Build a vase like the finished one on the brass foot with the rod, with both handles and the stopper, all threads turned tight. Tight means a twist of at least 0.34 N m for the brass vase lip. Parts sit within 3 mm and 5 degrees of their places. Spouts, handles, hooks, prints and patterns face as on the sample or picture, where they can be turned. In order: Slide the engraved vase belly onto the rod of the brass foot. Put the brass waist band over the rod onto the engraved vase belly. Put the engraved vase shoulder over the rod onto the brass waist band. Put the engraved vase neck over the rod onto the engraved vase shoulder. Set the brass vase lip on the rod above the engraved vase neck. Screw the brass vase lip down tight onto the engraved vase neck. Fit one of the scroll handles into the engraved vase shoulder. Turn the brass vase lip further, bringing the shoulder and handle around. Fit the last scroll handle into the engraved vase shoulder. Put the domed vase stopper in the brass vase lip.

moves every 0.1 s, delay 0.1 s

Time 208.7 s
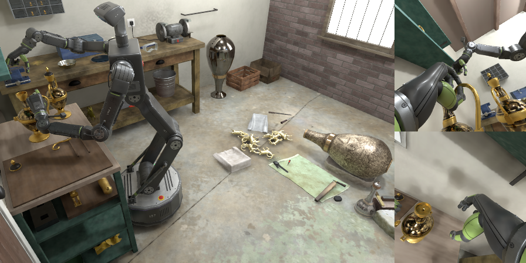C536 R251652609493597477418481446065t515507624i524587626m507587625r490540566l478539560e307644694 L280677590455509589510599495000t518463605i519445607m506455563r490457556l478458551e377707540

L487496512505500503500
hold
hold
hold
Lt503480487i505521482
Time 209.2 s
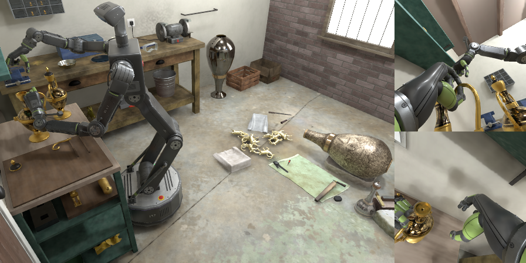C536 R251652610493597477418481446065t515507624i524587626m507587625r490540566l478539560e307644695 L275676595455502589507600502000t518463605i519445607m506455563r490457556l478458551e369706548

hold
R501499499 L501500499
hold
R502499499
hold
hold
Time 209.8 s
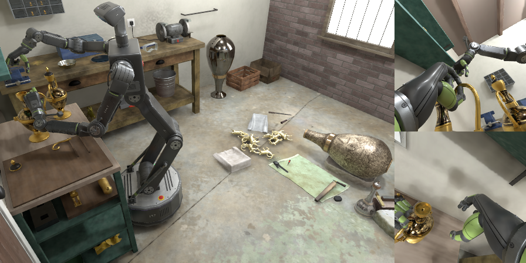C536 R251652609493597477418481446065t515507624i524587626m507587625r490540566l478539560e307644695 L275676595455502589507600502000t518463605i519445607m506455563r490457556l478458551e369706548

hold
L498499497502499501500
L495500495504499502500
L496500497503499502500
hold
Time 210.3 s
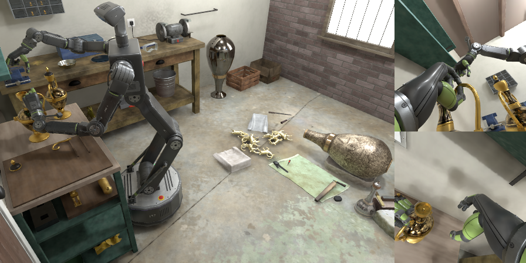C536 R251652609493597477418481446065t515507624i524587626m507587625r490540566l478539560e307644695 L273677593454498589505600505000t518463605i519445607m506455563r490457556l478458551e368705549

hold
hold
hold
L501499499501500500500
L500500499
L500501499
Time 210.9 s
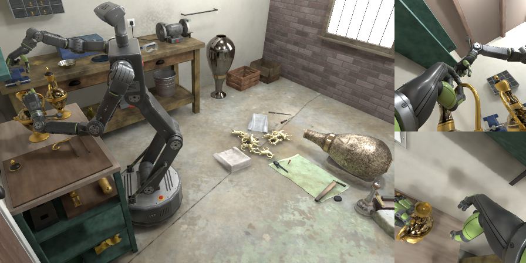C536 R251652609493597477418481446065t515507624i524587626m507587625r490540566l478539560e307644695 L273677593454497589505600506000t518463605i519445607m506455563r490457556l478458551e368705550

L501503500
L501504500
L502505500
L502505500
L501507500500500500500
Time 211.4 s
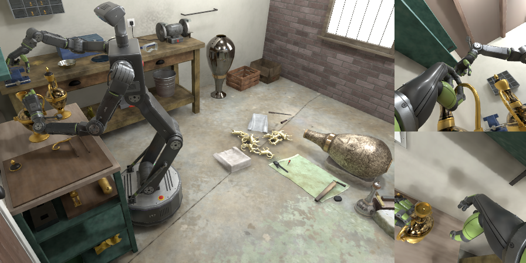C536 R251652609493597477418481446065t515507624i524587626m507587625r490540566l478539560e307644695 L273678593454496589504600507000t518462605i519445607m506455563r490457556l478458551e367705551

Lt503481488i505521482
hold
hold
L501508500
L502509500
L502510501t503483489
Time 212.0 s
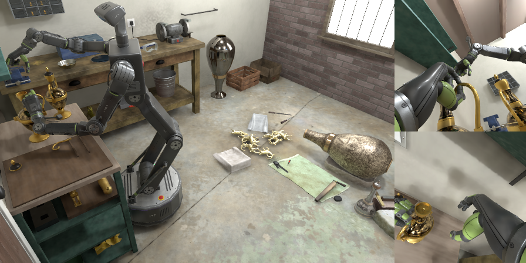C536 R251652609493597477418481446065t515507624i524587626m507587625r490540566l478539560e307644694 L273679593454495589504600507000t518461605i519443607m506455563r490457556l478458551e367705551

L501511501
L501511501t503482486i505522484
hold
hold
L501505500
L502500500
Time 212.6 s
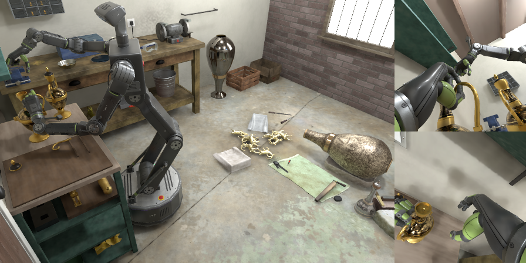C536 R251652609493597477418481446065t515507624i524587626m507587625r490540566l478539560e307644694 L273679593454495589503600507000t517459605i518442607m506455563r490457556l478458551e366705551

L503495500500500500500
L503492501501500502500
R502498500
L502495500
hold
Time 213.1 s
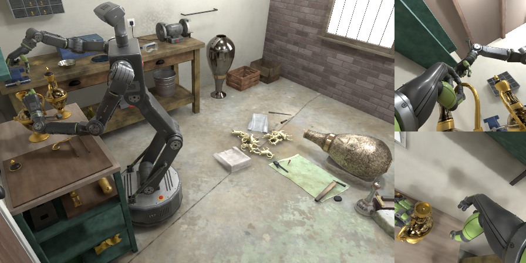C536 R251652609493597477418481446065t515507624i524587626m507587625r490540566l478539560e307644694 L273677593454495589503600507000t518461605i519444607m506455563r490457556l478458551e367705552

hold
L501500499499500500500
hold
L502502500t504480485i505520485
L502503500
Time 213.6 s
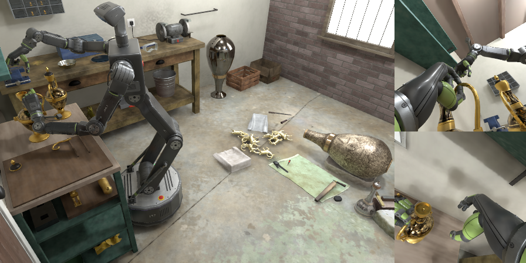C536 R251652609493597477418481446065t515507624i524587626m507587625r490540566l478539560e307644694 L273677593454496589503600506000t518461605i519444607m506455563r490457556l478458551e367705551

L502504500
L501504500
L501506500
L501507500
L501507500
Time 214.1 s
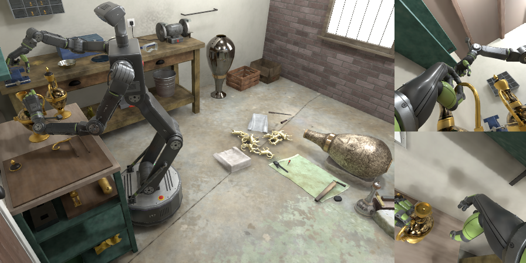C536 R251652609493597477418481446065t515507624i524587626m507587625r490540566l478539560e307644694 L273678593454495589502600507000t518461605i519443607m506455563r490457556l478458551e367705552

L501507500
hold
hold
L501503501e500500496
L501499501
L502495500499499501500
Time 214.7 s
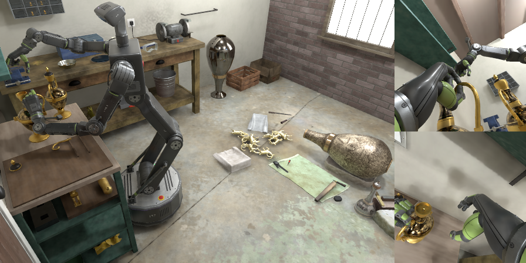C536 R251652609493597477418481446065t515507624i524587626m507587625r490540566l478539560e307644694 L273679593454495589503600506000t518460605i519443607m506455563r490457556l478458551e366705551

L502492500499499502500
L502493500
hold
hold
hold
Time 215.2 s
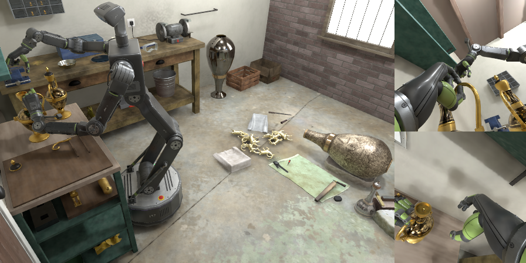C536 R251652609493597477418481446065t515507624i524587626m507587625r490540566l478539560e307644694 L273677593453496588501600505000t518461605i519444607m506455563r490457556l478458551e367705550

L501500500
L500501500499501501500
L501503500
L501503500
L501504500
L501504500
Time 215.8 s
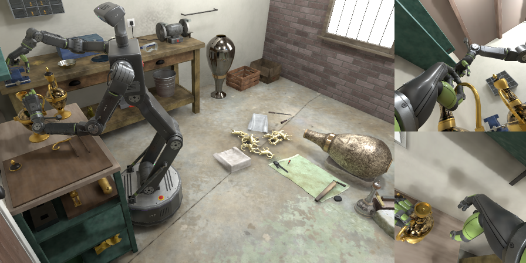C536 R251652609493597477418481446065t515507624i524587626m507587625r490540566l478539560e307644694 L273678593454496589500600505000t518461605i519444607m506455563r490457556l478458551e366705551

L502506500
L502508500
L501508500
hold
hold
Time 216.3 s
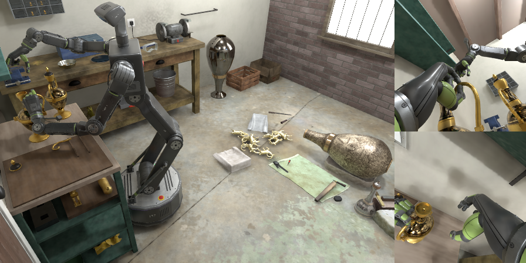C536 R251652609493597477418481446065t515507624i524587626m507587625r490540566l478539560e307644694 L273679593454495589500600505000t518460605i518443607m506455563r490457556l478458551e366704551

hold
L501503500
L502499500
L502496501500499500500
L502493501
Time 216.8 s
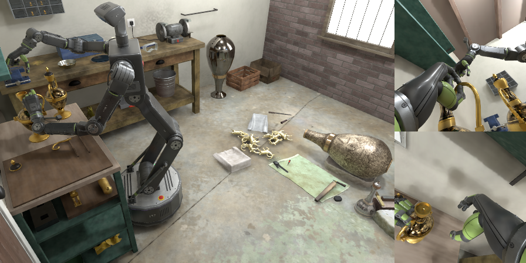C536 R251652609493597477418481446065t515507624i524587626m507587625r490540566l478539560e307644694 L273679593454496589500600504000t518461605i519443607m506455563r490457556l478458551e366705551

L503493500
hold
L502498500
hold
hold
hold
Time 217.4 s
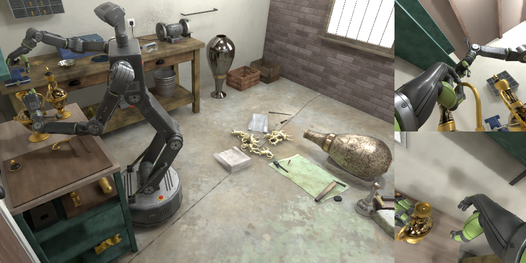C536 R251652609493597477418481446065t515507624i524587626m507587625r490540566l478539560e307644694 L273677593454496588500600505000t518461605i519444607m506455563r490457556l478458551e367705551

L500499500500500501500
L499500500
L499502500
L500504499
L501504499
L502504500
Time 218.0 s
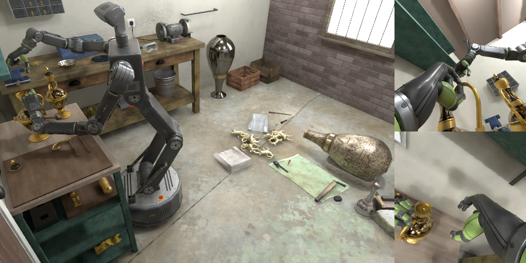C536 R251652609493597477418481446065t515507624i524587626m507587625r490540566l478539560e307644694 L272678594454495588499600505000t518461605i519444607m506455563r490457556l478458551e365704552

L502506500499500500500t502480485
L501508500
hold
hold
hold
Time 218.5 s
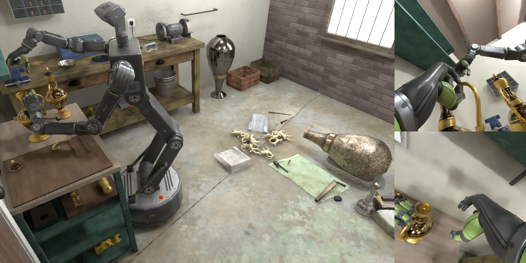C536 R251652609493597477418481446065t515507624i524587626m507587625r490540566l478539560e307644694 L272679593454495589498600505000t518460605i518442607m506455563r490457556l478458551e365704552

L501503500
L502499500
L503495500
L504493499499501500500
L504494499
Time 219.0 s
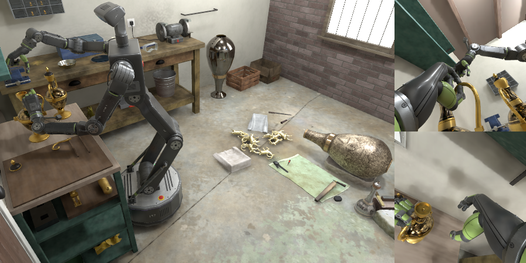C536 R251652609493597477418481446065t515507624i524587626m507587625r490540566l478539560e307644694 L273678593454496589499600504000t518461605i519443607m506455563r490457556l478458551e366705551

hold
L502498500
hold
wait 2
L502500499500499498500
L503501498500498497500e506502495
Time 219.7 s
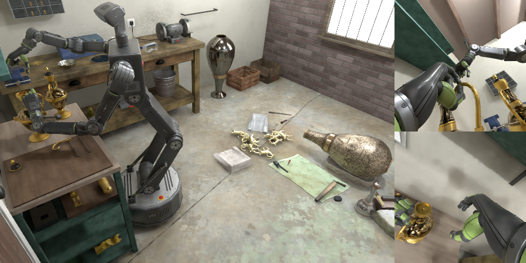C536 R251652609493597477418481446065t515507624i524587626m507587625r490540566l478539560e307644694 L273677593454497589499600503000t518461605i519443607m506455563r490457556l478458551e366705551

L503502498
L502504499500499499500
L501504500
L501504500
L501506500
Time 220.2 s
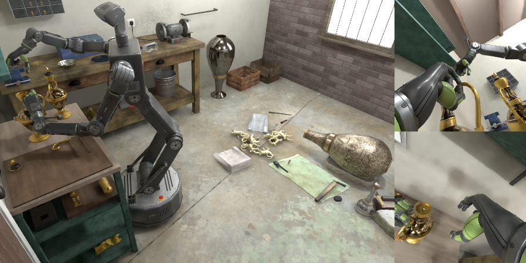C536 R251652609493597477418481446065t515507624i524587626m507587625r490540566l478539560e307644694 L273679593452498588502600504000t518460605i519443607m506455563r490457556l478458551e368706550

L501508500
hold
L501508501
hold
hold
L501503501t502483486i505523485
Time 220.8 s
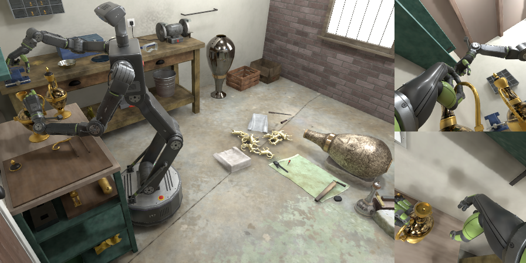C536 R251652609493597477418481446065t515507624i524587626m507587625r490540566l478539560e307644694 L273679592452498588502600504000t518459604i518442607m506455563r490457556l478458551e368705550

L501499501
L500495502
L500493502501501500500
L501494502501501501500t502480485
L502496501
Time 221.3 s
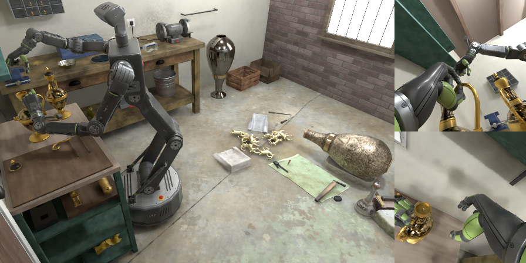C536 R251652609493597477418481446065t515507624i524587626m507587625r490540566l478539560e307644694 L273678593453498588503600504000t518462605i519444607m506455563r490457556l478458551e368705550

hold
hold
L501499500501500499500
L500500501501501498500
L500500502501501498500
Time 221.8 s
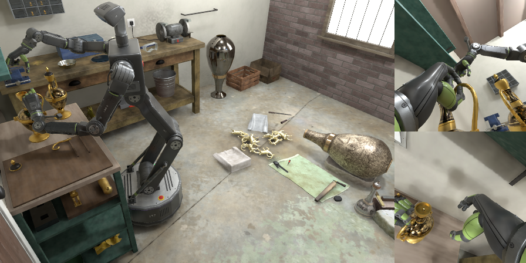C536 R251652609493597477418481446065t515507624i524587626m507587625r490540566l478539560e307644694 L273677593453497588503600504000t517461605i519444607m506455563r490457556l478458551e367705550

L500500502501501498500
L500502502501501498500
L500504501
L501504501
L501505500
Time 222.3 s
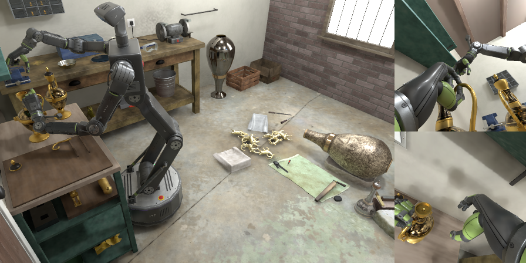C536 R251652609493597477418481446065t515507624i524587626m507587625r490540566l478539560e307644694 L273678594454497589506600506000t516461605i519444607m506455563r490457556l478458551e367705551

L501508500
L500509500
L500509500
hold
hold
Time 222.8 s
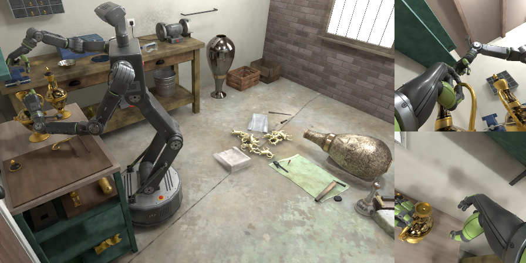C536 R252652609493597477418481446065t515507624i524587626m507587625r490540566l478539560e307644694 L273679594455497589505600506000t516460604i519443608m506455563r490457556l478458551e366705552

L501503499
L501498499500500499500
L502497498505500498500
L504496498509501497500
L504496499507501498500
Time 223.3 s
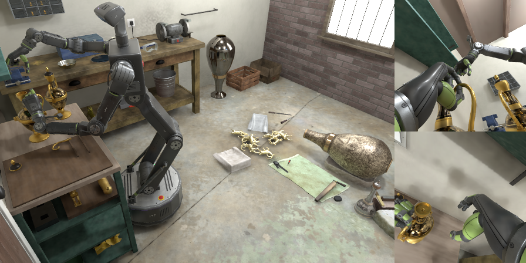C536 R251652609493597477418481446065t515507624i524587626m507587625r490540566l478539560e307644694 L273678594455494589508599511000t516461605i519444607m506455563r490457556l478458550e367706552

L503497499503501500500
hold
hold
L502498500t506480485i505520486
hold
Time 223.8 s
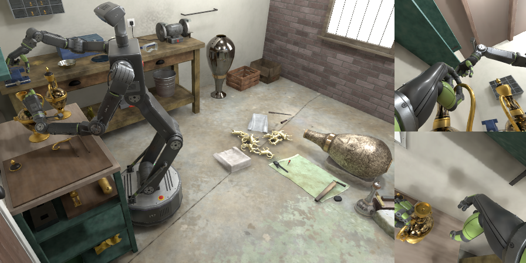C536 R251652609493597477418481446065t515507624i524587626m507587625r490540566l478539560e307644694 L273677594456491589509598515000t515461605i519444607m506455563r490457556l478458550e368707554

L502499500501500499500e500499497
L502499499501499498500
L503499498501499497500
L503499497502499496500
L503500498
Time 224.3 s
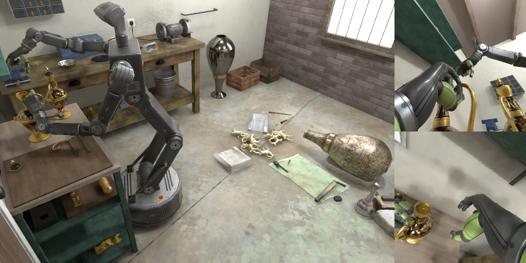C536 R251652609493597477418481446065t515507624i524587626m507587625r490540566l478539560e307644694 L274677593455491589513598517000t516461605i519444607m506455563r490457556l478458550e370707553

L502502499
L501503500
L501504500
L501505500
L501507500
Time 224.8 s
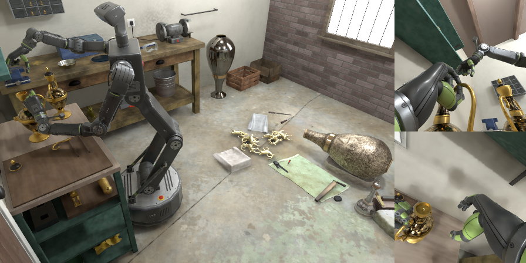C536 R251652609493597477418481446065t515507624i524587626m507587625r490540566l478539560e307644694 L274678593454490588513597518000t516461604i519444607m506455563r490457556l478458550e371708553

L501508500500500499500
hold
hold
R510506502498503498500t500502500i500501500 L501503500
R520515504496507496500t500509500i500497500m499496500l501500499 L502499500
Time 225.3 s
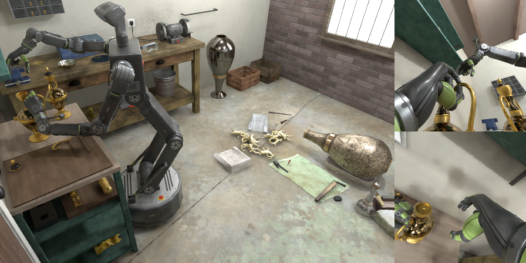C536 R252652609493597477418481446065t515507624i524587626m507587625r490540566l478539560e307644694 L274679593454490588514597518000t516460604i518443607m506455563r490457556l478458550e370708553

R531524505493510494500t500502500i500498500m500498500l501500500 L502496501500503499500
R538530504491513493500t500510500i500495500m500495500r500500499l501500499 L501494501500505500500
R542534499490514493500t500497500i500499500m500501500r500500501l500500501 L501494500
R542535494489514493500m500501500
R542536490488514493500r500500501 L502498499500501500500
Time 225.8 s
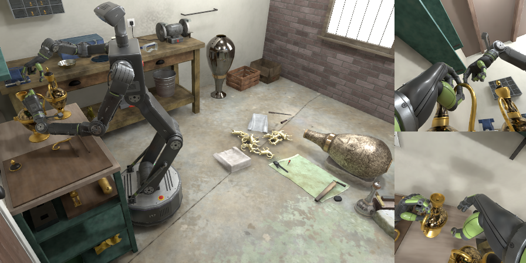C536 R270667610497593463407484468055t515513624i524583626m506584625r490540566l479539559e312655704 L274677593458491590515597517000t516461605i519444607m506455563r490457556l478458550e369707552

R541536489488514494500
R540537488488514495500
R539538487488514495500
R536540488488514496500e517539492
R530543489488514497500e522540492
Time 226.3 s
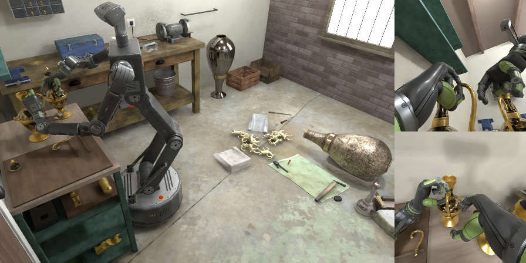C536 R291687603493583444401490497060t515509624i524584626m506585625r490540566l479539560e319674704 L274677593459491591515597517000t516461605i519444607m506455563r490457556l478458550e369707552

R520548491487514498500e528542495
R508551493487514499500e532540498
R491550498487514500500e531532501
R476545502487514501500e526523501
R466540504487515501500e520518497
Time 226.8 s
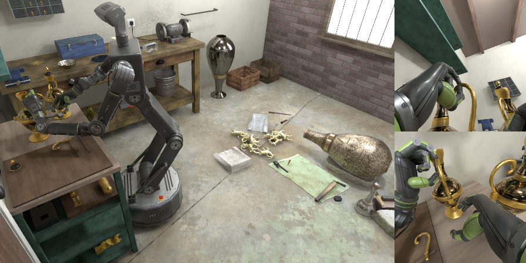C536 R294713599479567429403495525060t515509624i524584626m506585625r490540566l479539560e333694702 L274677593459491591515597517000t516461605i519444607m506455563r490457556l478458550e369707552

R461536503487515502500e516517490
R459534498487514503500e513519479
R460532492488514504500e511519469
R467525484491511503500e505515463
R475518480494508502500e500509463
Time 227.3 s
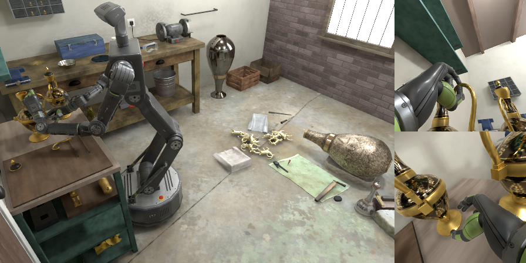C536 R273732597458549424413500548060t515509624i524584626m506585625r490540566l479539560e342704695 L274677593459491591515597517000t516461605i519444607m506455563r490457556l478458550e369707552

R485508487 L501499500
hold
hold
hold
hold
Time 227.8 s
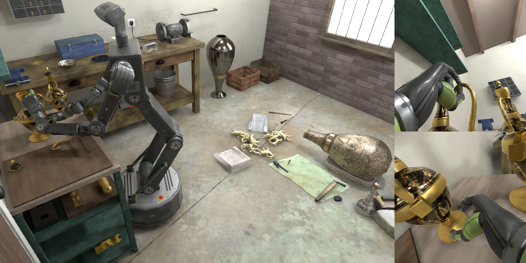C536 R267735593454546424415501553060t515509624i524584626m506585625r490540566l479539560e342707685 L274677593459491591515597517000t516461605i519444607m506455563r490457556l478458550e369707552

hold
R500498500 Lt507480485i505520486
R500498500
R500498500
hold
hold
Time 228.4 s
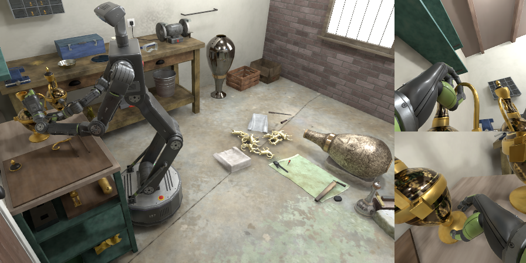C536 R267735593454546424415501553060t515509624i524584626m506585625r490540566l479539560e342706685 L274677593459491591515597517000t519461605i519444607m506455563r490457556l478458550e369706552

L501498500499499503500
L501498500498498506500
L500499500498498506500
L500499500498498506500
L500498500497498507500
